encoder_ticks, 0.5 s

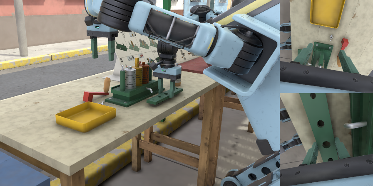R joints 134 16 -111 110 96 -69 5, 418 -24 825, 0 1 -100, 100 -6 -1, 44. L joints 145 38 -101 86 -71 95 -46, 562 225 1010, -1 -1 -100, 100 -6 -1, 70. Torso joints 347. Base. Camera -99 1039 1201, 50 -81 -30, -85 -53 1
3571,2226,782,3305,3139,1265,2101,44,3693,2476,898,3028,1236,3125,1525,70,347,0,0,2048

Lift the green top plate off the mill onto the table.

3562,2222,773,3303,3126,1275,2106,30,3694,2476,898,3029,1236,3126,1525,70,346,0,0,2048
